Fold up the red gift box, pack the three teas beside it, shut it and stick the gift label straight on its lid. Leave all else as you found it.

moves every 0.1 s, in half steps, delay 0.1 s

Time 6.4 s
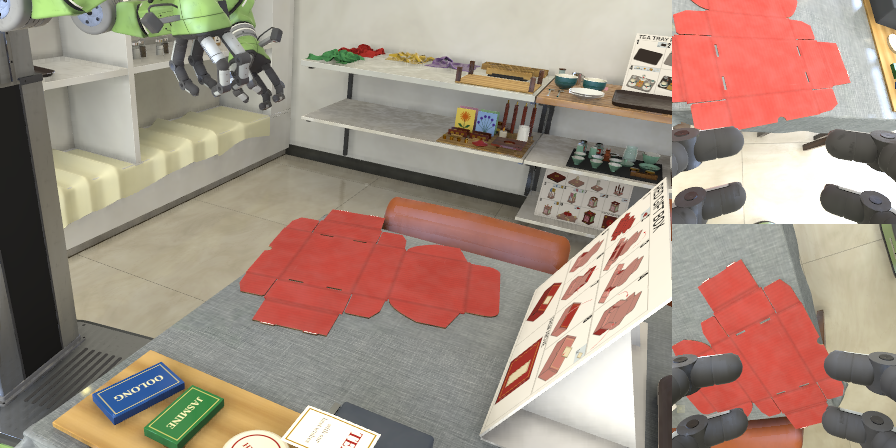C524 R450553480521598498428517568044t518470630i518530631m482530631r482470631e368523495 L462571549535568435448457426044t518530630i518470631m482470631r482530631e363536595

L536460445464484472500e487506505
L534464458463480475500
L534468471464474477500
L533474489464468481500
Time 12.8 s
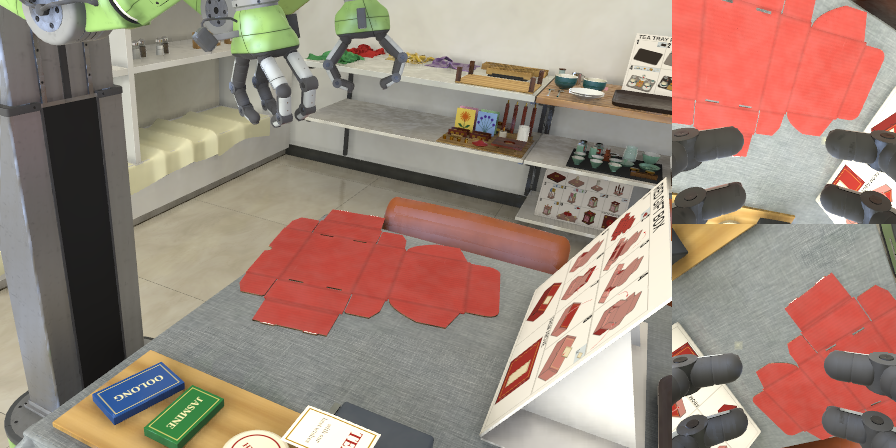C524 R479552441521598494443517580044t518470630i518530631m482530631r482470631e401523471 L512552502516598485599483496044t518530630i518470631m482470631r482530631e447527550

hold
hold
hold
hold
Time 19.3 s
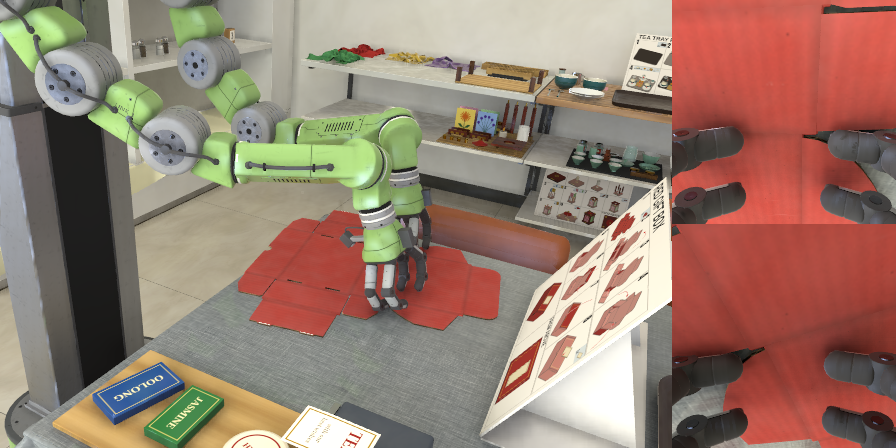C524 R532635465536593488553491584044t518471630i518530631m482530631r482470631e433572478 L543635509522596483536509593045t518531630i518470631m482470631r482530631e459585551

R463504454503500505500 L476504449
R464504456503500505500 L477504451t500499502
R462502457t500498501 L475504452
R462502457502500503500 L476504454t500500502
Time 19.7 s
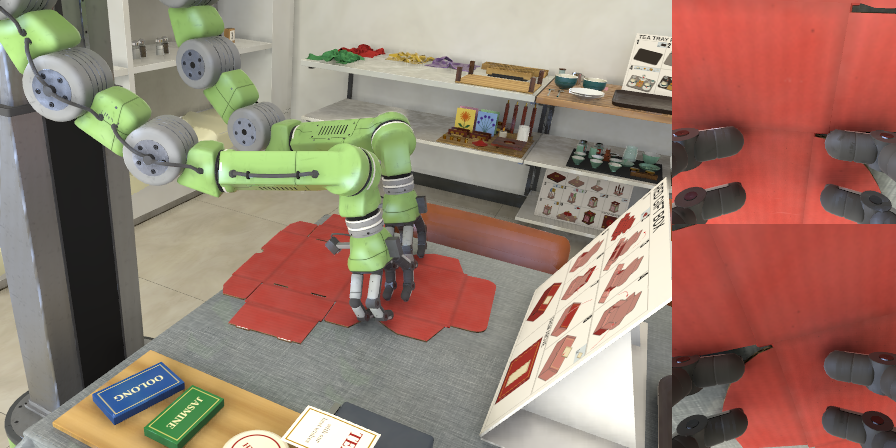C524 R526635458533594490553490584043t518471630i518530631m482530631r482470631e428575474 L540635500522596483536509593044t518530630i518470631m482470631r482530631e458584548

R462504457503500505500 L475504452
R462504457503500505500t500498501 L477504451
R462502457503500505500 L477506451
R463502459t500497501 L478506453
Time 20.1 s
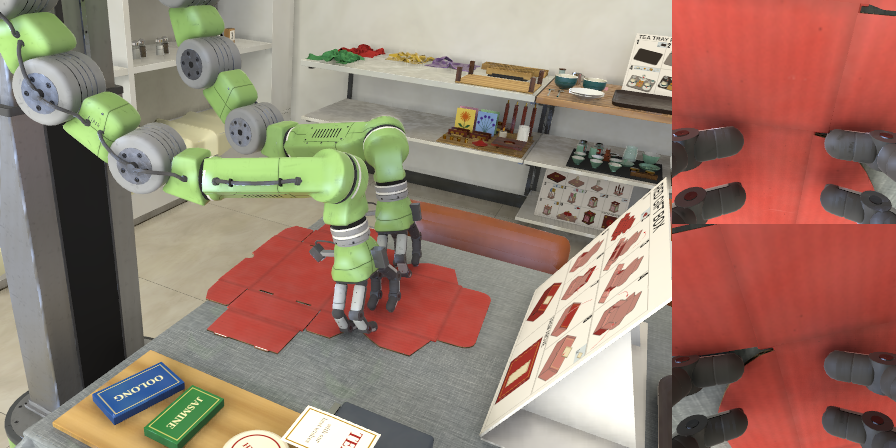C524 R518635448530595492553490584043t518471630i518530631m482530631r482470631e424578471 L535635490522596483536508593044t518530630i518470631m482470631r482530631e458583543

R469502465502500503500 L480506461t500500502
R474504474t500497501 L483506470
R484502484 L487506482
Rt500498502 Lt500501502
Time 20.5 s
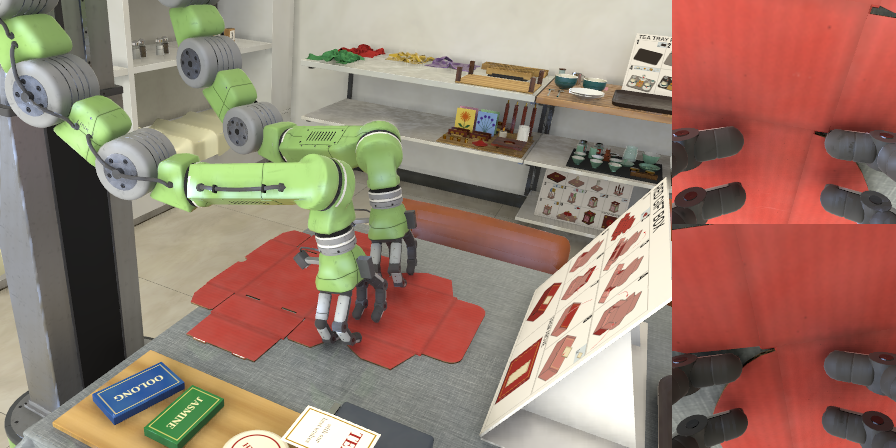C524 R512635441528596493553491584044t518470630i518530631m482530631r482470631e420579468 L532635481522596483536508593044t518530631i518470631m482470631r482530631e458582540

hold
hold
R491472496 L494474510t500506505i500495505m500495505r500505505
R477442497498494501500 L490446519500506500500t501512512i500490512m500490512r500510512
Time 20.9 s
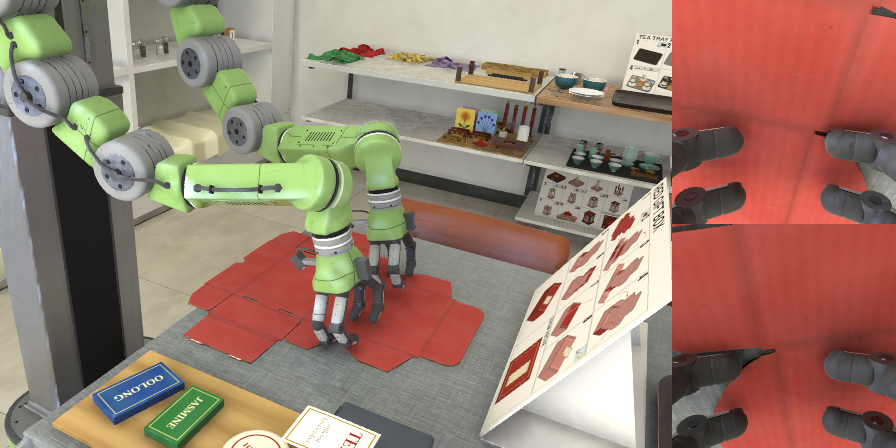C524 R511635441527596493553491584045t518469631i518530631m482530631r482470631e420579468 L531634480522596483536509593044t518530631i518470631m482470631r482530631e457582539

R456438527492472502500t500501499 L476440523507542501500t501515513i500492512m500492512r500508512
R430458567485446506500 L458458524514580501500t500508509i500492509m500492509r500508509
R416478591480428509500 L451476523519600501500t500503504
R414490596476420511500 L453490519522606502500t499501501
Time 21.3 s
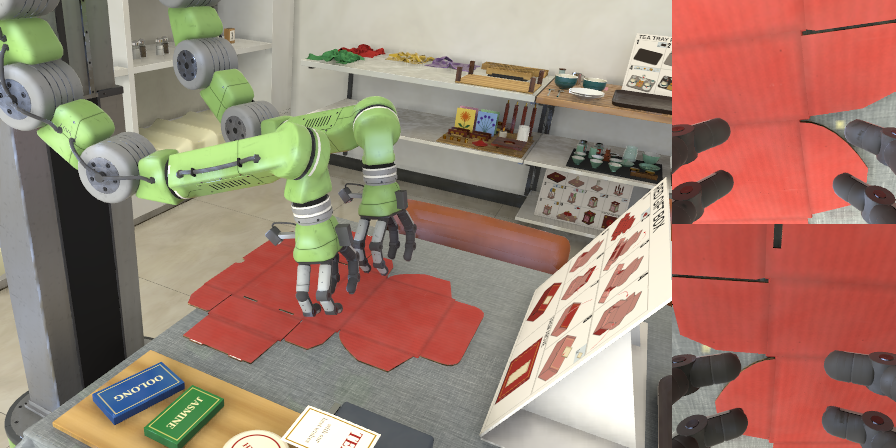C524 R500625448527596493530499595045t518469631i518530631m482530631r482470631e412582471 L525625485515597482568503573070t519544645i518458644m482458644r482542644e456582541

R415498598477418513500 L457498517522608502500t500499499
R415500598477418513500 L456500516522608502500
R414500596477418513500 L456502516522608502500
R413498597476418511500 L455506514522604502500
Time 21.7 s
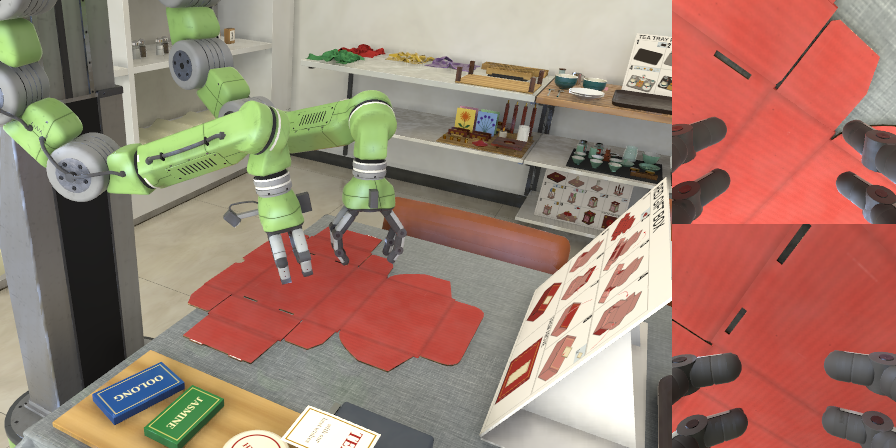C524 R483624468525597491472516595045t518469631i518530631m482530631r482470631e396586480 L516624489504599490600497505070t519543645i518457645m482457645r482543645e455580542

R416498595478420510500 L465524511515580503500
R423500587479424512500 L477542508510552501500
R435506576483436510500 L489546504505526502500
R447514562486448508500 L497534502
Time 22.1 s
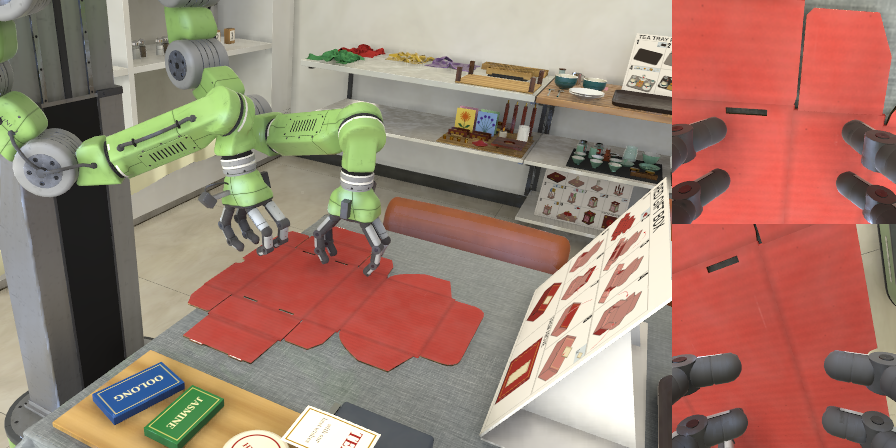C524 R468624485524597489430525567045t518469631i518530631m482530631r482470631e380586483 L510629491500600499590500457070t519543645i518457645m482457645r482543645e452579541

R465526540491466505500 L500518500
R481536520497484504500 Lr500501501
R494526506 Li500501501m500501501
hold
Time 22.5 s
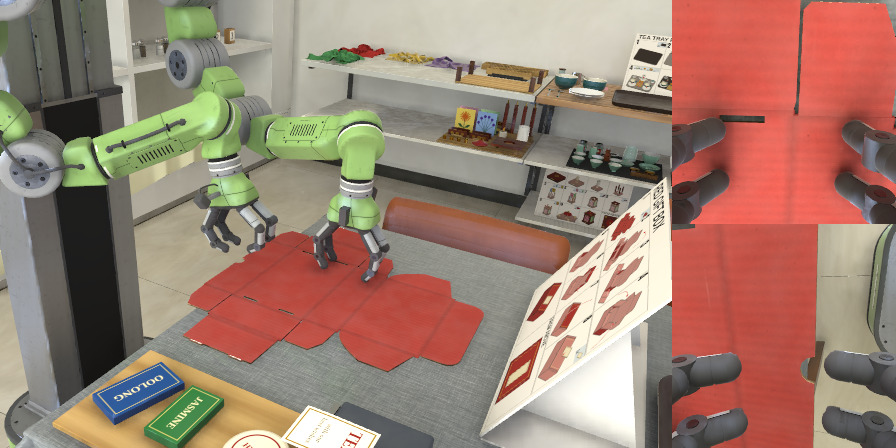C524 R459630494523597488414526545045t518470631i518530631m482530631r482470631e373587482 L510633491500600500589500454071t519543645i518456645m482456645r482542644e452579541

R500500500500500500500 Lr500502501
Li500502501m500502501
R500502500499500498500 Lr500503501
R501518502493500488500 L497516502
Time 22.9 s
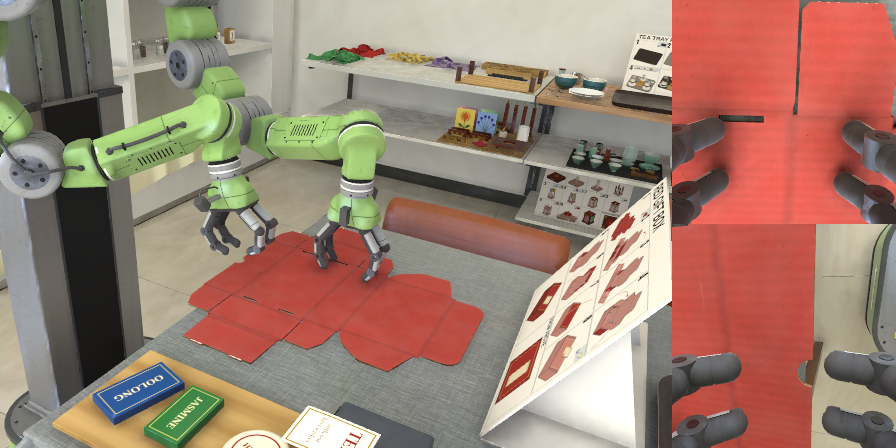C524 R460630494523597488414526545045t518469631i518530631m482530631r482470631e373587482 L510632491499600500589500453071t519543645i518456645m482456645r482541645e452579541

R500536504487500477500 L497520502i500502501r500503502
R499540503487500473500 Lm500503501r500504502
R502534499488500475500 Li500503501
R510522494493500483500 Lr500505501
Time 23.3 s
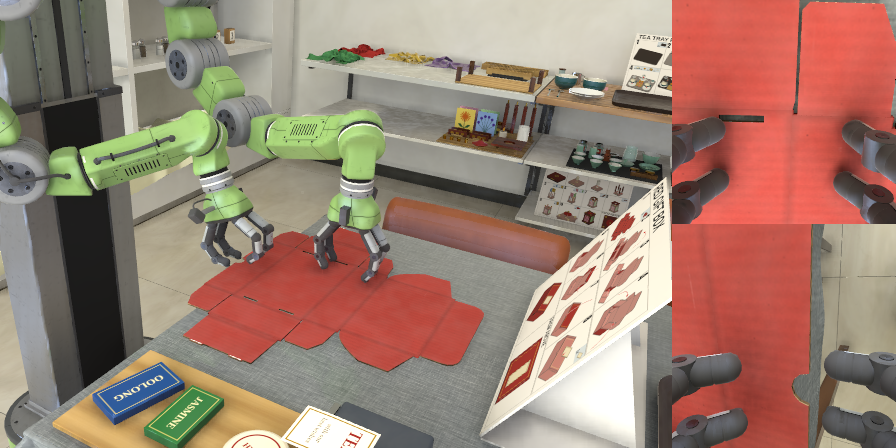C524 R460636494537591480419542542045t518470631i518530631m482530631r482470631e367590480 L510632491500600500589500453071t519543645i518456645m482456645r482541645e453579541

R522508490 Li500503501
R527500487 Lm500503500r500505501
R523498487502498503500
R516490491505500509500 Lr500506501
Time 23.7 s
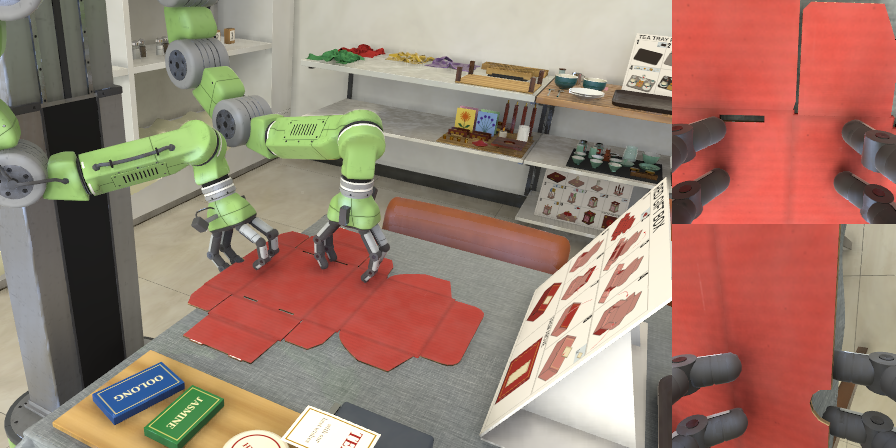C524 R464638493541588478422547541045t518470631i518530631m482530631r482470631e366591479 L510632491500600500589500453070t519543645i518456645m482456646r482542645e453579541

R509480495509500516500
R505476497512500521500 Li500504501
R510472497511500524500
R515468494510500522500 Lm500503500r500507501
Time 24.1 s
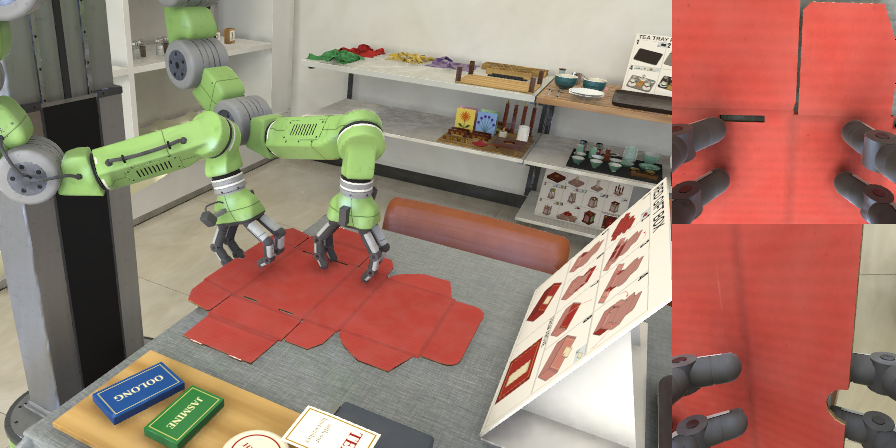C524 R465635491530594484417534543046t518470631i518531631m482531631r482470631e372590482 L510632491500600500589500454070t519543645i518456645m482457645r482542645e453579541

R518466492511500519500i500498499m500498499
R524466489509500516500m500497499
R529466486506500510500i500496499m500496499
R532470484503500510500 Li500503501
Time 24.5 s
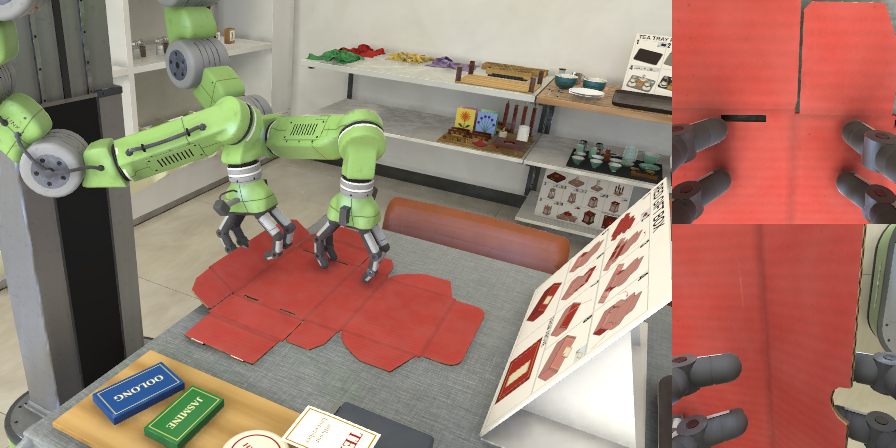C524 R468629490519598491413521545047t518470631i518533631m482533631r482470631e382587484 L509632490499600500589501454069t519543645i518457645m482458645r482544646e453579540

R537476484503500510500i500495498m500495498 Lm500502501
R542482481504502507500m500494498
R544488480503502505500i500494498 Li500502501m500501501r500504500
R545496477m500494498
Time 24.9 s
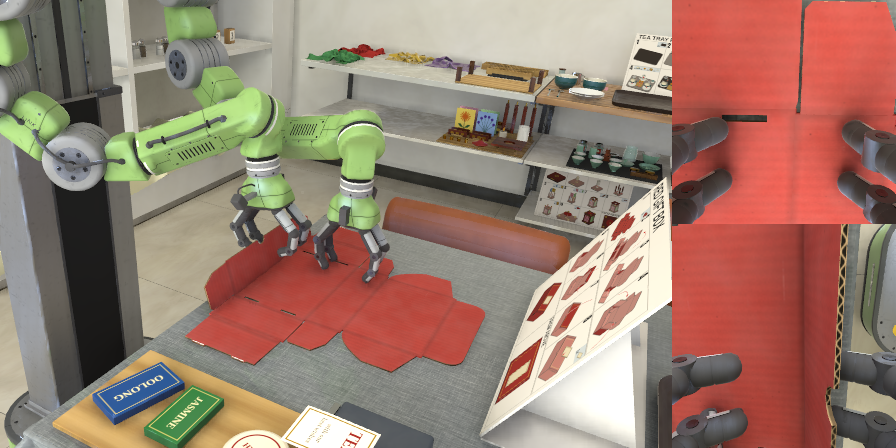C524 R475625486513599493412515546046t518470631i518532631m482532631r482470631e392583484 L510632490500600500589500454069t519543645i518458645m482458645r482544645e453579541

R543502478e537484497 Le495510503
R539510480 Lr500503501
R536516482m500495498 Li500501501m500500501
R530518483 Lr500502501
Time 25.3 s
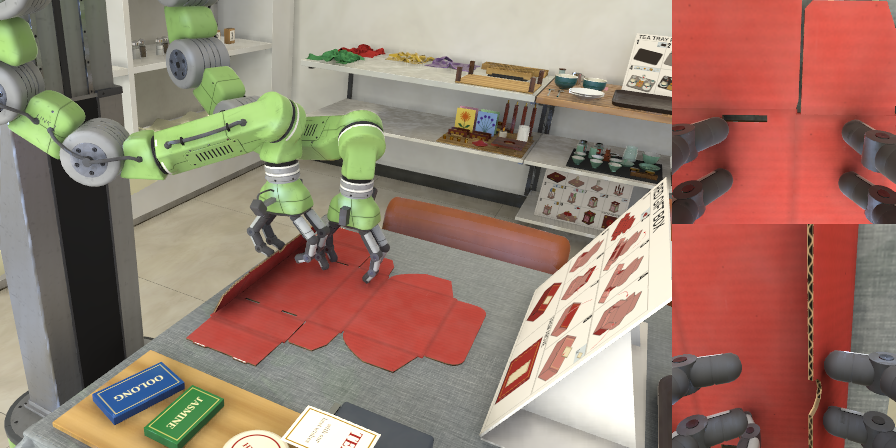C524 R483626483512599494412514546044t518470631i518530630m482530630r482470631e400581483 L510632490499600500589500454069t519543645i518458645m482459645r482545645e453580541

R523518487i500496499m500495499 Lm500499500
R514514492 Lr500501501
R507508496 Li500500501
R497500502 Lm500497501r500500501
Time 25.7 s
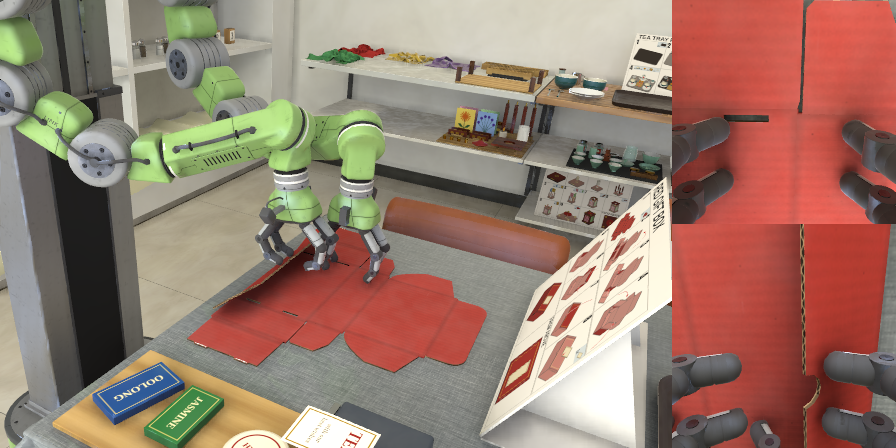C524 R486628481512599494412513546044t518470631i518530630m482530629r482470631e404581483 L510632490500600500589500454068t519543645i518459645m482459645r482546645e453580541

R485490506i500497500m500496501 Lr500499501
R468484516 Li500499501m500497501r500499501
R457482522i500499501m500498501 Li500499501m500497501r500499501
R466488517i500502501m500499501
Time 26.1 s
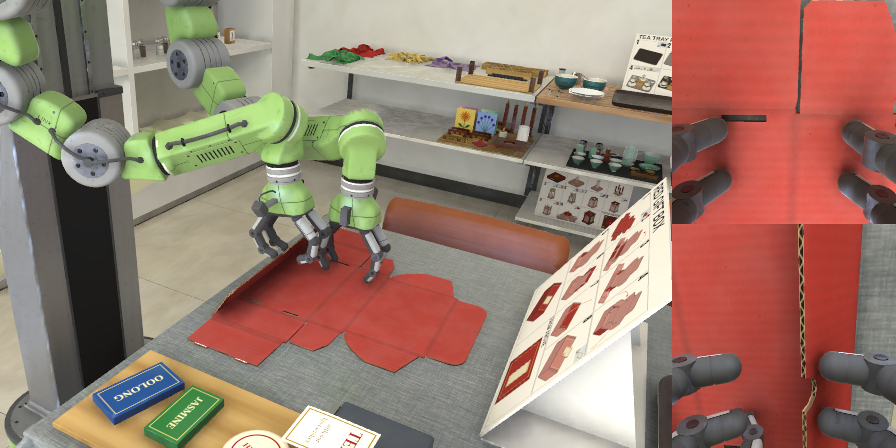C524 R482625483513599494412514546041t518470631i518527630m482527630r482470631e400581483 L510632490500600499589500454069t519543645i518457645m482458645r482544645e453580541

Ri500503501m500500501
Rm500501500
Li500499501m500497500r500499500
Rm500501500 Lr500498500
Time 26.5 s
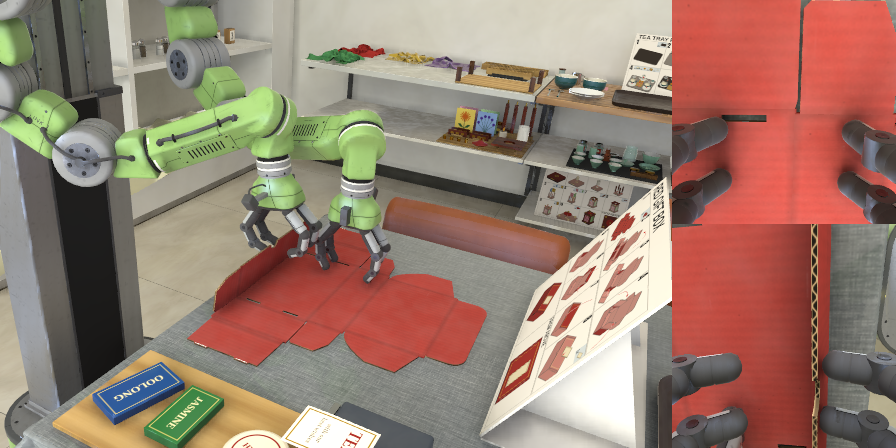C524 R479624485513599494412514546044t518470631i518529631m482528631r482470631e396581484 L510632490500600499589500454069t519543645i518457645m482458645r482544645e453580541

Li500499501m500497500
R501502502 Lr500498501
R503502501
Rm500501500
Lm500497500
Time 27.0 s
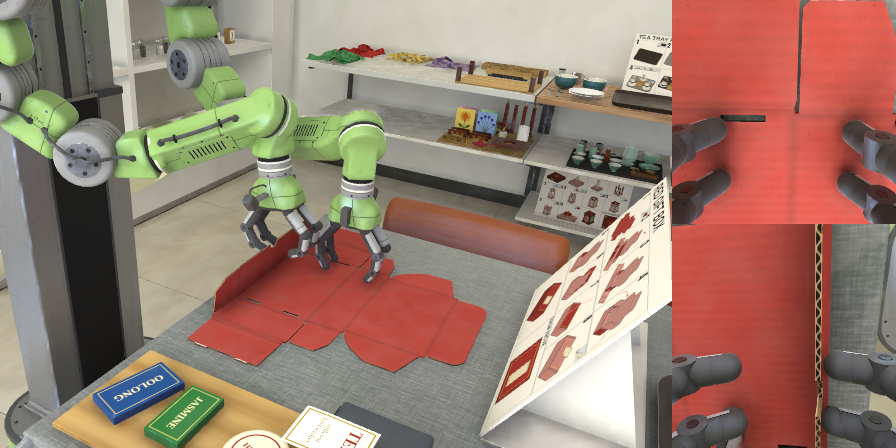C524 R479624485513599494412514546044t518470631i518530631m482529631r482470631e397581484 L510632490500600500589500454070t519543645i518457645m482457645r482544645e453580540

Lm500497501r500498501
hold
R491486500t500496503i500506504m500505504r500495504 Lm500497501
R475462500t500493508i500510511m500509511r500490511 Lr500497501
R452442492t500489514i500510513m500511515r500488514 L489504509
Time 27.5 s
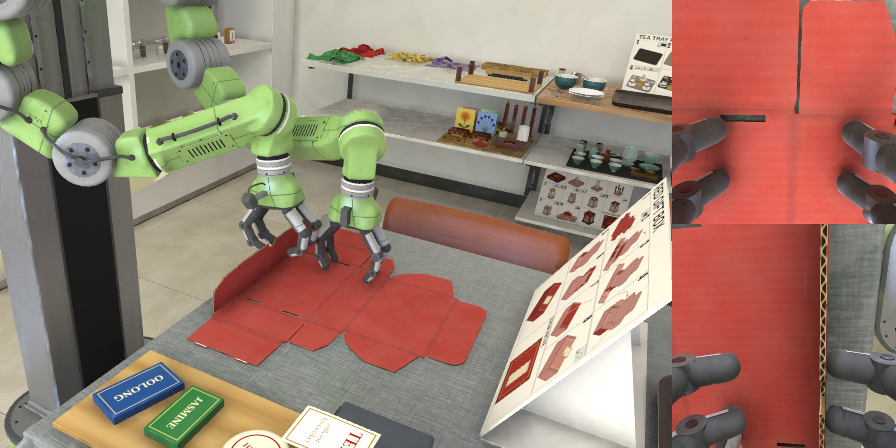C524 R478622485512599494412514546049t518468632i518533633m482533633r482468633e396581484 L510632490500600500589500454070t519543645i518457645m482457645r482543645e453580540

R431438479i500508510m500513513 L481474511
R416452460500500500500t500495506m500505505 L462458519m500499500
R404472444497500499500t500496502m500499500 L434464530m500502499r500499499
R400490432497500499500t500499499 L424496536i500501499r500501499
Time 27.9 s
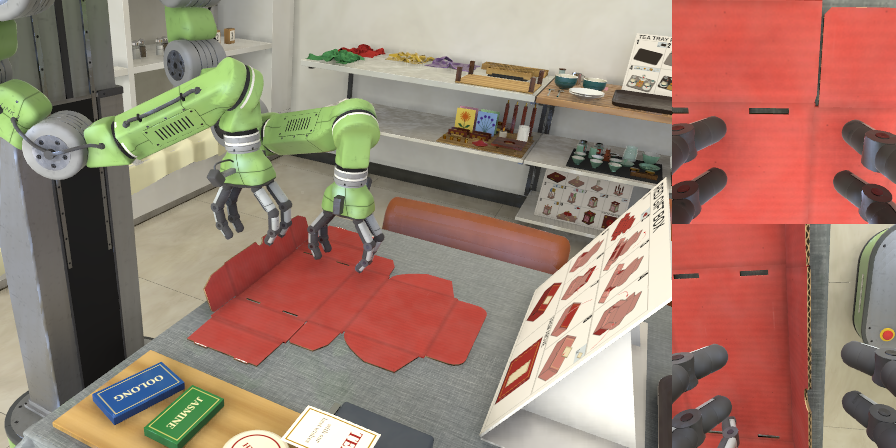C524 R464612479514599494412515546069t518458646i518543645m482546647r482457645e385578482 L505627493500600500589500454071t519543645i518456646m482455646r482541646e450580543

R401496430497500499500t500500499 L438524528
R404506432496500497500t500501500 L464540518m500501500
R407522440495500496500 L486542508r500501500
R420542460492500491500 L497530502500500500500
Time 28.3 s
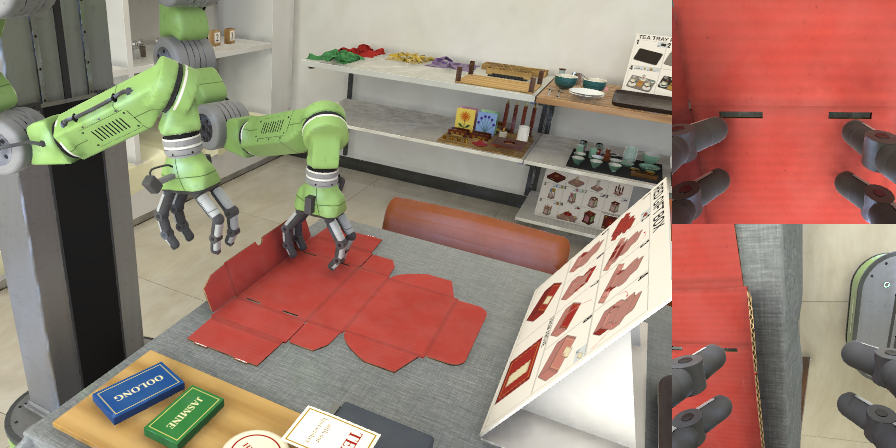C524 R443611465517598492413519545070t518457645i518543645m482543645r482457645e365578483 L494632498500600500589500454069t519543645i518457645m482457645r482542645e440585550

R439562486489502485500e405538531 Le495504503
R458570503488502484500
R470566508491500484500 Li500501501m500502501r500502501
R482544505494500490500
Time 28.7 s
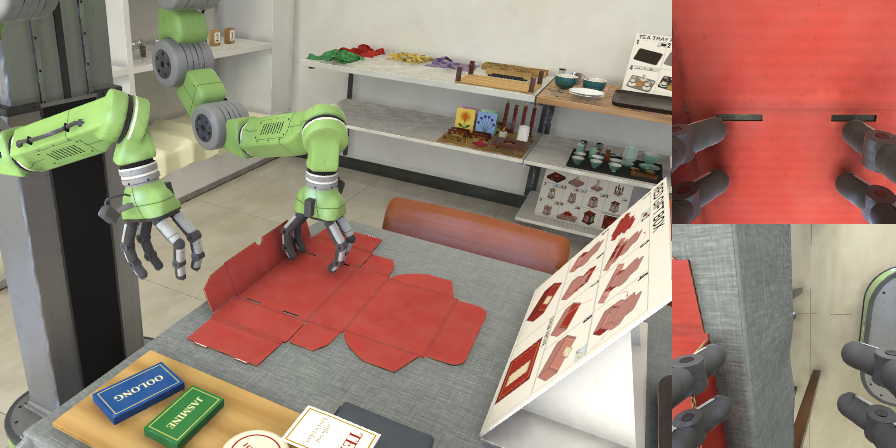C524 R432624462527595486416531544070t518457646i518543645m482543645r482457645e346584490 L494633498500600500589500454070t519543645i518457644m482456645r482542645e440585550

R492522502e474506503 Le495504503
Re494508501 Lm500502501e495502503
Li500501501
R502500499500500500500 Li500501501
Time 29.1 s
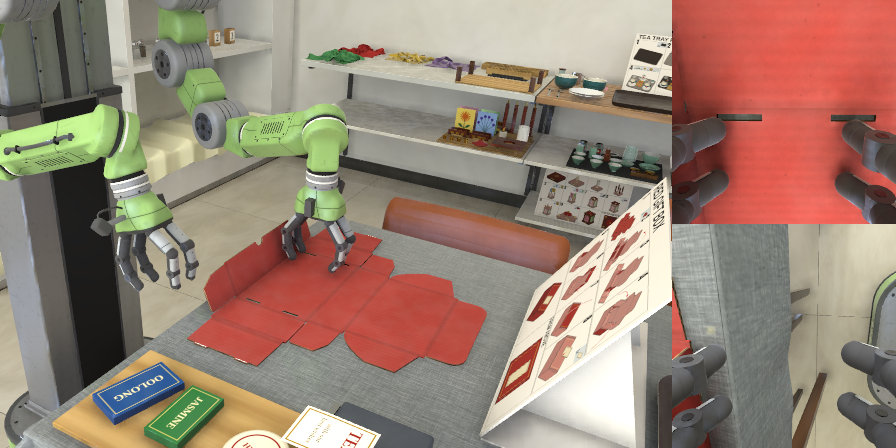C524 R430628462530594484417534543070t518457646i518543645m482543645r482457645e338584491 L494633498500600500589500454070t519543645i518456645m482456645r482542645e440584550

Li500501502r500502502
Lm500503502r500503502
R503510498 Li500502502
R506526494
R511538491500498500500 Lm500503501
R511542491 L498522501
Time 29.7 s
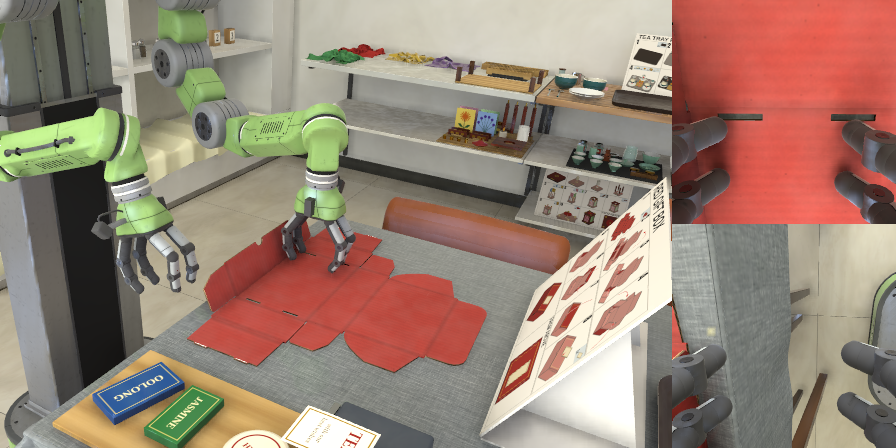C524 R430630462530594484417534543070t518457646i518543645m482543645r482457645e339585491 L494632498500600500589500454070t519543645i518457646m482457646r482542646e440584550

R516532488501498502500 Lr500503501
R529514486 Lm500503500
R539498483504500507500 Lr500504500
R539492480505500513500
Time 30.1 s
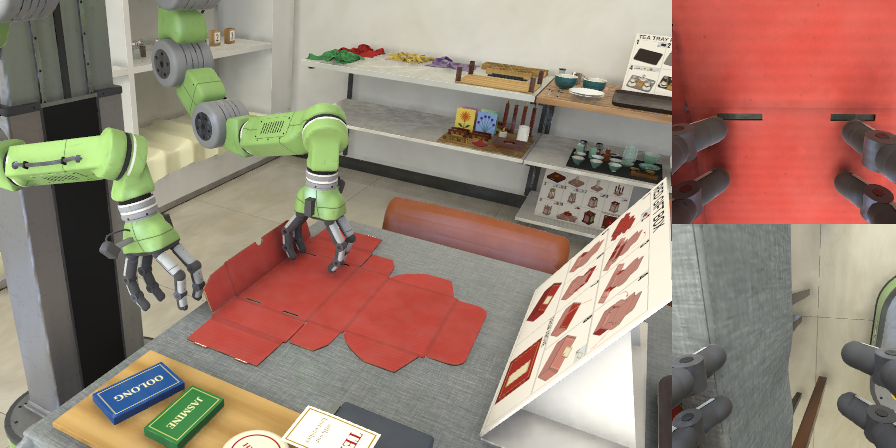C524 R433636460530594485416534542070t518457646i518543645m482543645r482457645e343587492 L494632498500600500589500454070t519543645i518457646m482456646r482542646e440584550

R543488478509500520500 Lm500504500
R550484474514500529500
R558480477516500532500
R566478486516500532500 Li500501500r500504501
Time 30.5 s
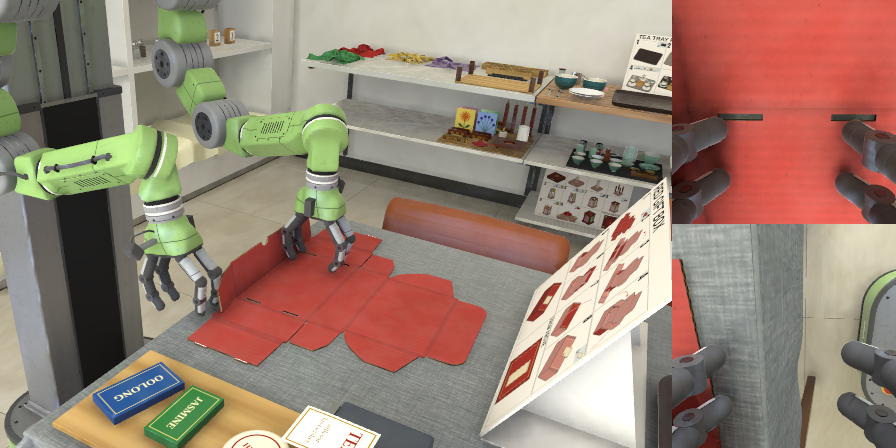C524 R441635456520597490413523544070t518457646i518543645m482543645r482458645e361590486 L494632498500600500589500454070t519543645i518457645m482457645r482543645e440584550

R566482504514500524500r500499500
R561490523507500512500 Lr500505501
R548496537
R535494547r500498500 Li500502501
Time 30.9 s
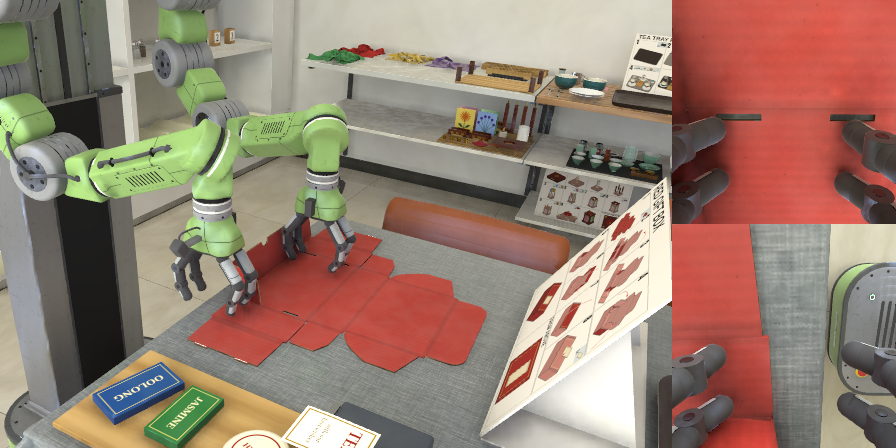C524 R454631456500600500411500545070t518457646i518543645m482543645r482458645e383587479 L494632498500600500589500454071t519543645i518456645m482456645r482542645e440584550

R520494553 Lr500506501
R505498554 Li500502501m500505500
R493502550
R486506545
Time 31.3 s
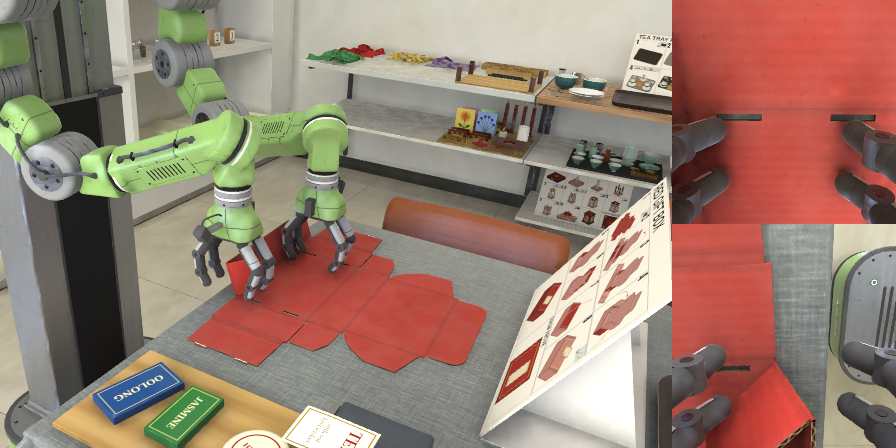C524 R459630467500600499411500545070t518457646i518543645m482543645r482456645e386586480 L494632498500600500589500454070t519543645i518456645m482456645r482542645e440584550

R483508535 Lr500506501
R484506525r500501500
R487506514 Lm500505501r500507502
R492504509r500502500 Li500502502
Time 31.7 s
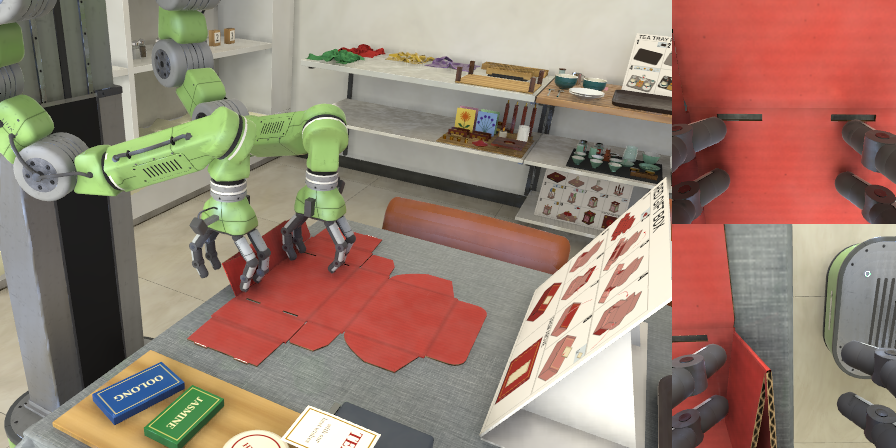C524 R456631474500600499411501545070t518457646i518543645m482543645r482455645e382588481 L494632498500600500589500454070t519543645i518457645m482457645r482542645e440584550

R501494497r500504500
R513478481
R523456471r500506499 Li500503501
R524438473 Li500502501r500507501
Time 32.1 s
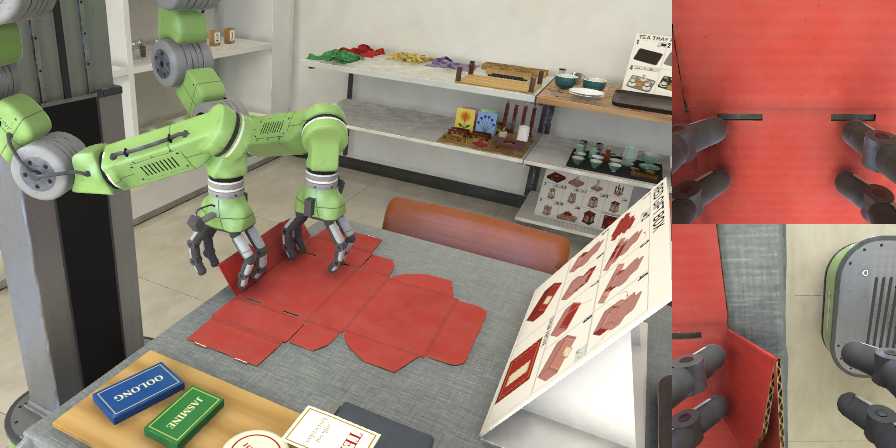C524 R455629474501600500411501545070t518457646i518543645m482543645r482456645e382587481 L494632498500600500589500454070t519543645i518457645m482457645r482542646e440584550

R517444481r500501500
R507470492 Lr500508501
R503494496r500499501
Rr500499500 Lm500505500
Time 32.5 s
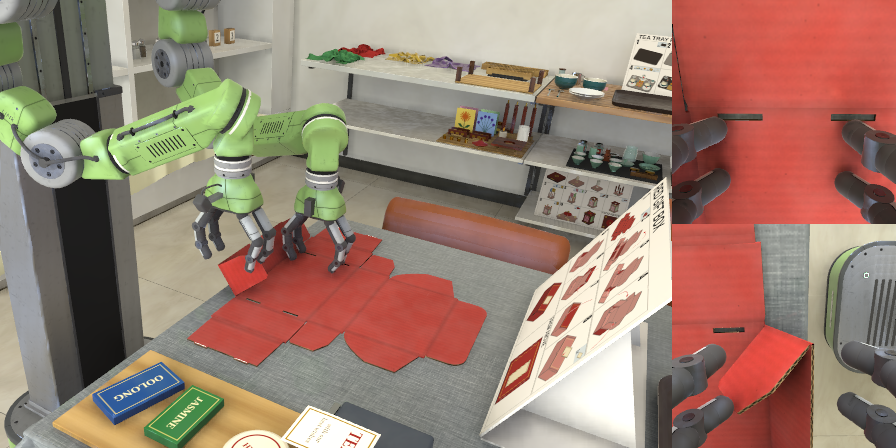C524 R458619470500600500411500545070t518457646i518543645m482543645r482458645e387581480 L494632498500600499589500454070t519543645i518457645m482457645r482542646e440584550

Lr500508500
hold
hold
R503502498
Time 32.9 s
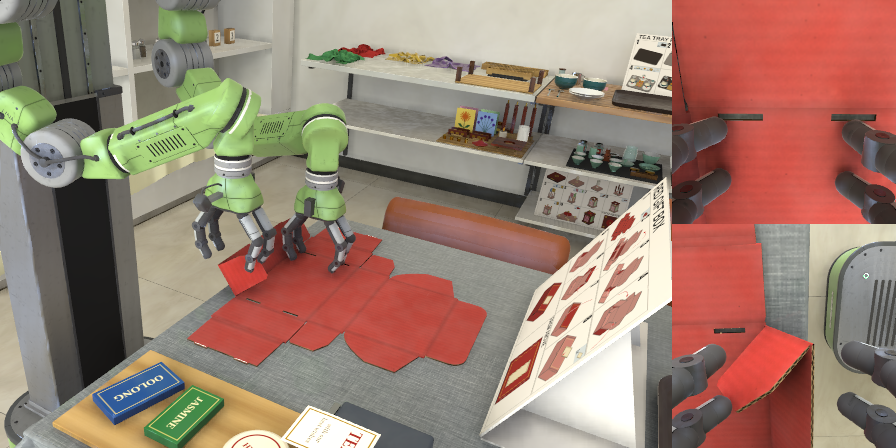C524 R459619470500600500411500545070t518457646i518543645m482543645r482457645e387581480 L494632498500600500589500454070t519543645i518457645m482458645r482543645e440584550

hold
Lm500504500
hold
hold
R517478477506538485500t500505494i500494493m500495493r500506493e494494497 Lm500503500
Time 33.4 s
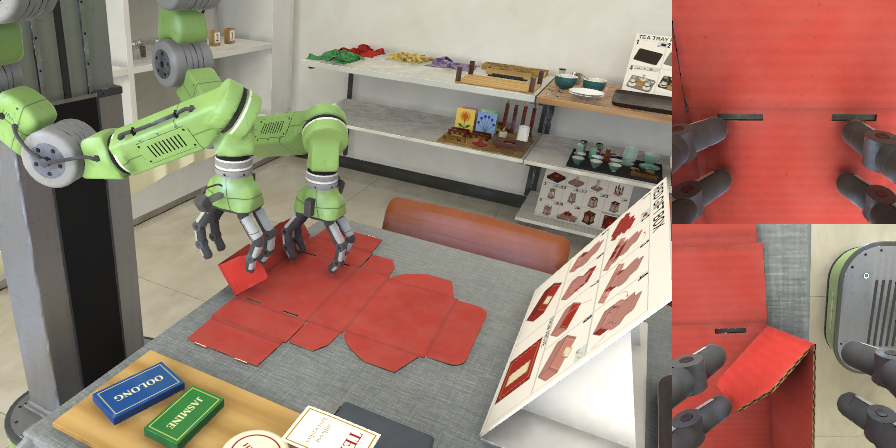C524 R459619470500600500411501545070t518457646i518543645m482543645r482457645e387581480 L494632498500600500589500454070t519543645i518457645m482458645r482543645e440584550

R533458452510578474500t500509489i500488485m500489485r500512485
R550466426518600479500t500511486i500488486m500489486r500512486 Lr500508501
R563490412523606492500t500509495i500497501m500497501r500503501
R573506406527606499500t500510498i500488500m500487500r500512500 Li500501501
